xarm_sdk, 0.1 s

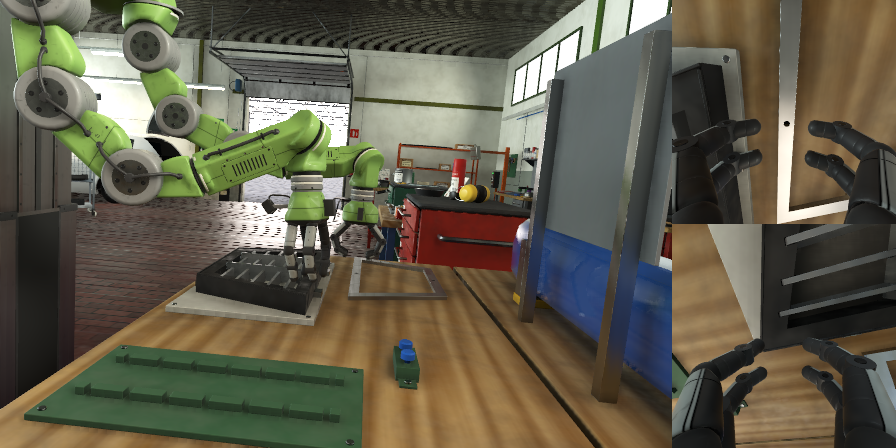R 534 -100 85, 10 -6 -99, 21 98 -4, 41, tips 19 -29 147, 18 29 146, -18 29 147, -18 -29 146. L 614 268 50, -1 1 -100, 100 1 -1, 46, tips 18 31 131, 18 -31 131, -18 -31 131, -18 31 131. Base. Camera 633 -995 288, -6 99 -12, 99 7 8
right.set_servo_cartesian([533.8, -99.7, 85.2, -177.8, 6.4, 168.2])
right.set_gripper_position(279)
right.move_thumb(18.6, -28.8, 146.8)
right.move_index(18.4, 28.6, 146.5)
right.move_middle(-18.4, 28.8, 146.7)
right.move_ring(-18.4, -28.7, 146.5)
left.set_servo_cartesian([614.4, 268.1, 50.4, -179.4, -0.3, 90.4])
left.set_gripper_position(309)
left.move_thumb(18.4, 31.0, 130.8)
left.move_index(18.4, -30.9, 130.8)
left.move_middle(-18.4, -30.9, 130.8)
left.move_ring(-18.4, 30.9, 130.8)
base.move(0.0, 0.0, 0.0)

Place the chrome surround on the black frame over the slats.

right.set_servo_cartesian([567.4, -140.6, 85.2, -177.5, 8.9, 164.5])
right.move_thumb(18.6, -28.4, 146.8)
right.move_index(18.4, 28.8, 146.4)
right.move_middle(-18.4, 28.3, 146.6)
right.move_ring(-18.4, -28.5, 146.3)
left.set_servo_cartesian([615.9, 266.7, 29.9, -179.8, -0.2, 90.4])
left.set_gripper_position(307)
left.move_thumb(18.4, 31.2, 130.9)
left.move_index(18.4, -30.6, 130.9)
left.move_middle(-18.4, -30.6, 130.9)
left.move_ring(-18.4, 30.6, 130.9)
base.move(0.1, 0.1, 0.0)
